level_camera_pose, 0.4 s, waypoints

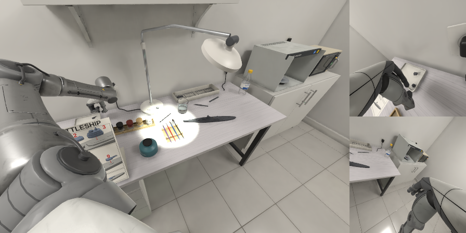R 560 272 197, 0 100 0, 57 0 82, 104, tips 9 -10 133, 25 112 135, 7 113 135, -11 113 131. L -479 542 656, 1 100 1, 100 -1 -6, 3, tips 17 -37 123, 19 -65 123, 7 -47 80, -11 -43 71. Base. Head 34 41. Camera 628, 0 66 75, 100 0 0
R640568299500600500557500582104t500500500i500500500m500500500r500500500 L380636414501600501600499494003t500500500i500500500m500500500r500500500 B500500500 E500500

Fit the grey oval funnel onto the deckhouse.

L370644407500600500598500519002t500501500
